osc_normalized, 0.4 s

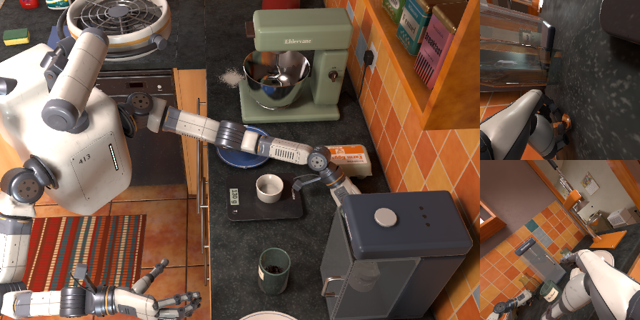R 512 -94 189, 15 98 -11, 98 -13 12, 96, tips 15 -12 123, 21 106 124, 4 106 125, -13 107 122, -28 104 102. L 678 452 2, 43 51 -74, -76 65 0, 0, tips 18 -33 107, 19 -50 107, 7 -45 64, -10 -42 57, -22 -42 52. Camera 921 -368 1112, -44 50 -75, 75 66 1

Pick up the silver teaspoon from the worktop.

[0.000, 0.000, 0.000, 0.000, 0.000, 0.000, -1.00, 0.000, 0.000, 0.000, 0.000, 0.000, 0.000, 0.000, 0.000, 0.000, 0.000, 0.000, 0.000, 0.000, 0.000, 0.000, -0.044, -0.024, 0.008, -0.083, 0.009, 0.153, 0.99, 0.000, 0.000, 0.000, 0.000, 0.000, 0.000, 0.000, 0.001, -0.006, 0.000, 0.000, 0.000, 0.000, 0.000, 0.000]
